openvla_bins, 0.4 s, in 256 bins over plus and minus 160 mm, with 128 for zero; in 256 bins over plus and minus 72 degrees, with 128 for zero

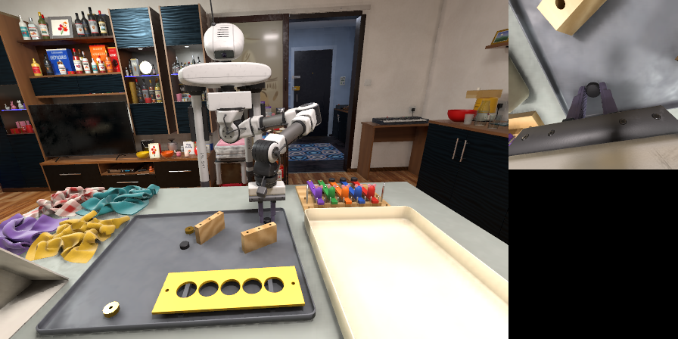R 42 158 742, 4 94 33, -100 5 -2, 24. Base. Camera 411, -4 -94 -33

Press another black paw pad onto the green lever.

127 99 118 128 128 128 0 128 128 128
